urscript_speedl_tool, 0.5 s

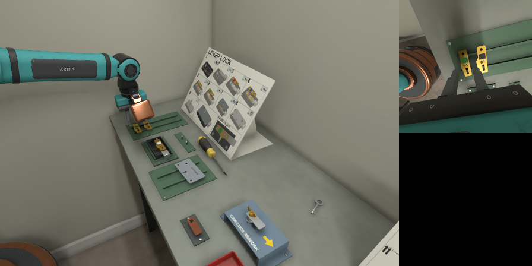R -267 523 840, 0 100 0, 88 0 47, 33. Camera 574, -1 57 82, 100 2 0

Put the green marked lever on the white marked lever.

speedl(in_tool([0.000, 0.002, 0.017, 0.00, 0.00, 0.00]), a=5)
rq_move(186)
